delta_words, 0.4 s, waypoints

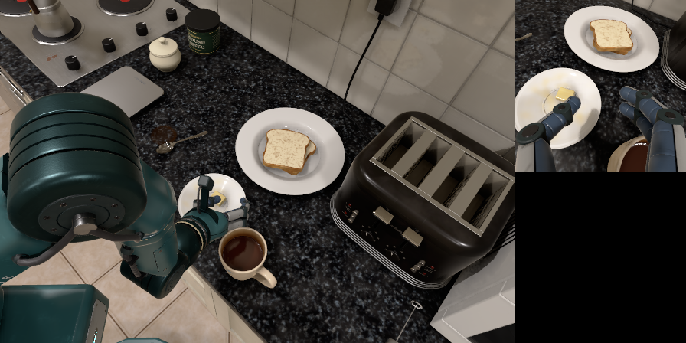R -26 584 321, 38 56 73, 92 -19 -34, 40, tips 0 -28 122, 10 27 123, -10 27 123. Camera 697, 4 83 56, 100 -5 0

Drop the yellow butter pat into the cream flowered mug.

R left 30 down 80 away 64 tipnear 1 ccw 1 tipleft 1t500500500i500500500m500500500
